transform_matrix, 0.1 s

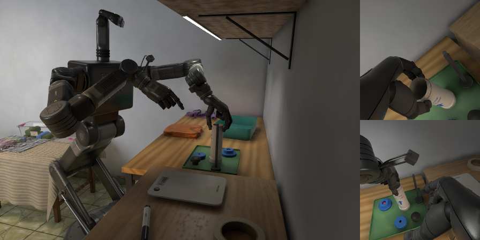R 470 -22 257, 15 65 -74, 97 -23 -1, 58, tips 15 -3 124, 15 96 126, 6 44 74, -10 40 66, -22 39 59. L 614 96 161, 0 0 -100, -96 -27 0, 42, tips 16 -19 124, 24 -76 125, 6 -75 126, -10 -41 57, -22 -41 52. Base. Camera 1055 -819 437, -55 80 -24, 82 57 1
right matrix: 0.178 0.972 0.153 0.470 0.718 -0.234 0.655 -0.022 0.672 -0.007 -0.740 0.257; gripper: 0.058; thumb: 0.015 -0.003 0.124; index: 0.015 0.096 0.126; middle: 0.006 0.044 0.074; ring: -0.010 0.040 0.066; little: -0.022 0.039 0.059
left matrix: 0.265 -0.964 -0.005 0.614 -0.964 -0.265 -0.001 0.096 -0.001 0.005 -1.000 0.161; gripper: 0.042; thumb: 0.016 -0.019 0.124; index: 0.024 -0.076 0.125; middle: 0.006 -0.075 0.126; ring: -0.010 -0.041 0.057; little: -0.022 -0.041 0.052
base: 0.000 0.000 0.000

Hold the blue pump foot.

right matrix: 0.178 0.972 0.152 0.483 0.718 -0.234 0.656 -0.005 0.673 -0.008 -0.740 0.238; gripper: 0.057; thumb: 0.015 -0.003 0.125; ring: -0.010 0.040 0.065; little: -0.021 0.040 0.059
left matrix: 0.299 -0.954 -0.006 0.615 -0.954 -0.299 0.000 0.101 -0.001 0.006 -1.000 0.185; gripper: 0.026; thumb: 0.017 -0.039 0.120; index: 0.023 -0.066 0.123; middle: 0.006 -0.065 0.123; little: -0.021 -0.041 0.052
